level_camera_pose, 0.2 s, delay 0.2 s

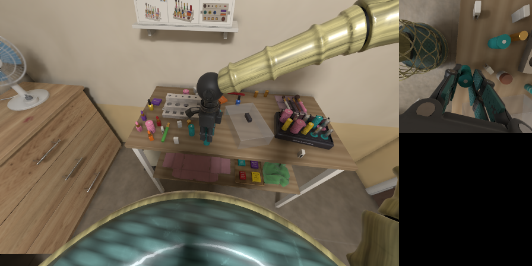R 34 482 392, 0 100 1, 29 -1 96, 26. Camera 581, 0 77 64, 100 0 0
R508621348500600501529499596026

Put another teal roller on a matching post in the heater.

R521604352500600500529500596017
